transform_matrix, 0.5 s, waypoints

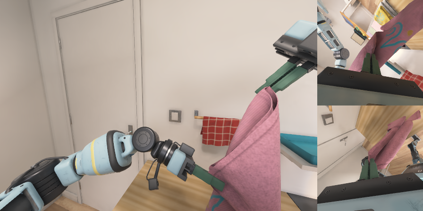R 496 -101 591, 20 59 -78, -54 -60 -59, 3. L 457 -21 371, -6 -93 -35, 90 10 -42, 3. Base. Head 20 10. Camera 185 32 605, 93 34 -17, 34 -94 0
right matrix: 0.818 -0.539 0.201 0.496 -0.541 -0.600 0.590 -0.101 -0.197 -0.591 -0.782 0.591; gripper: 0.003
left matrix: -0.431 0.901 -0.057 0.457 0.342 0.104 -0.934 -0.021 -0.835 -0.422 -0.353 0.371; gripper: 0.003
base: 0.000 0.000 0.000
head: 0.349 0.175

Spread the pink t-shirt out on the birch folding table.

right matrix: 0.697 -0.667 0.265 0.484 -0.686 -0.513 0.516 -0.095 -0.208 -0.541 -0.815 0.586; gripper: 0.000
left matrix: -0.243 0.970 0.000 0.452 0.482 0.121 -0.868 0.029 -0.842 -0.210 -0.497 0.396; gripper: 0.001
head: 0.347 0.178
